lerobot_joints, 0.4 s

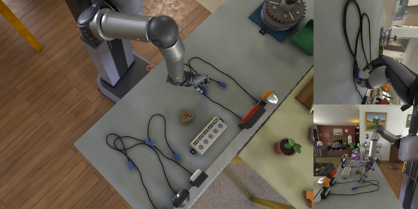R joints 122 -9 6 114 -35 45 -49, 501 -13 877, 64 -8 -77, 12 99 0, 13, tips 13 22 104, 13 58 105, 5 37 62, -8 33 55. Torso joints 811. Base. Camera 525 -453 1937, -14 23 -96, 82 57 1
{"j1.pos": 122.2, "j2.pos": -9.3, "j3.pos": 6.2, "j4.pos": 113.6, "j5.pos": -35.2, "j6.pos": 45.3, "j7.pos": -48.9, "grip.pos": 16, "thumb_x.pos": 12.8, "thumb_y.pos": 21.8, "thumb_z.pos": 104.3, "index_x.pos": 12.8, "index_y.pos": 58.3, "index_z.pos": 105.1, "middle_x.pos": 5.3, "middle_y.pos": 36.9, "middle_z.pos": 62.2, "ring_x.pos": -8.3, "ring_y.pos": 33.3, "ring_z.pos": 55.4, "t1.pos": 810.6, "forward.pos": 0.0, "left.pos": 0.0, "turn_left.pos": 0.0}

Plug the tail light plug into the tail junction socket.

{"j1.pos": 120.4, "j2.pos": -9.1, "j3.pos": 6.4, "j4.pos": 112.9, "j5.pos": -33.5, "j6.pos": 45.7, "j7.pos": -50.5, "grip.pos": 7, "thumb_x.pos": 12.8, "thumb_y.pos": 25.9, "thumb_z.pos": 104.3, "index_x.pos": 12.9, "index_y.pos": 51.8, "index_z.pos": 105.2, "middle_x.pos": 5.2, "middle_y.pos": 37.0, "middle_z.pos": 62.4, "ring_x.pos": -8.4, "ring_y.pos": 33.3, "ring_z.pos": 55.5, "t1.pos": 810.5, "forward.pos": 0.0, "left.pos": 0.0, "turn_left.pos": 0.0}
